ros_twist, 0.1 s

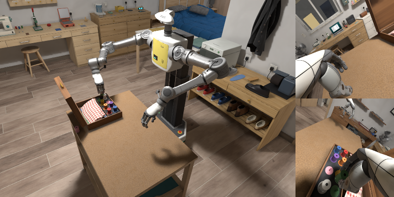R 658 -55 147, 0 0 -100, 17 98 0, 22, tips 15 30 134, 25 68 136, 7 69 135, -11 63 131. L 564 498 193, 9 -6 -99, -99 -9 -9, 50, tips 13 -18 134, 25 -83 136, 7 -83 135, -11 -84 131. Base. Camera 1090 1250 1054, -46 -67 -59, -83 55 2

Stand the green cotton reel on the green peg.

right_twist: {linear: {x: 0.052, y: -0.051, z: -0.070}, angular: {x: 0.00, y: 0.00, z: 0.00}}
right_gripper: {position: 0.008}
right_thumb: {thumb_x: 0.000, thumb_y: 0.000, thumb_z: 0.000}
right_index: {index_x: 0.000, index_y: 0.000, index_z: 0.000}
right_middle: {middle_x: 0.000, middle_y: 0.000, middle_z: 0.000}
right_ring: {ring_x: 0.000, ring_y: 0.000, ring_z: 0.000}
left_twist: {linear: {x: 0.000, y: 0.000, z: 0.000}, angular: {x: 0.00, y: 0.00, z: 0.00}}
left_gripper: {position: 0.050}
left_thumb: {thumb_x: 0.000, thumb_y: 0.000, thumb_z: 0.000}
left_index: {index_x: 0.000, index_y: 0.000, index_z: 0.000}
left_middle: {middle_x: 0.000, middle_y: 0.000, middle_z: 0.000}
left_ring: {ring_x: 0.000, ring_y: 0.000, ring_z: 0.000}
cmd_vel: {linear: {x: 0.000, y: 0.000}, angular: {z: 0.00}}
